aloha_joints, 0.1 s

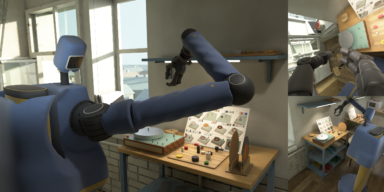R joints 110 55 -68 115 -67 31 -82, 673 -112 475, 19 71 -67, -18 -65 -74, 23, tips 0 -23 177, 15 22 178, -15 22 178. Torso joints 604. Base. Camera -516 -1135 623, 68 72 -15, 72 -69 -3
[1.919, 0.957, -1.194, 2.005, -1.173, 0.544, -1.436, 0.15, 0.000, -0.023, 0.177, 0.015, 0.022, 0.178, -0.015, 0.022, 0.178, 0.604, 0.000, 0.000, 0.000]

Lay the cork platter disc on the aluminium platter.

[1.920, 0.956, -1.195, 2.004, -1.174, 0.544, -1.436, 0.15, 0.000, -0.023, 0.176, 0.015, 0.021, 0.179, -0.015, 0.022, 0.178, 0.604, -0.003, -0.006, -0.054]
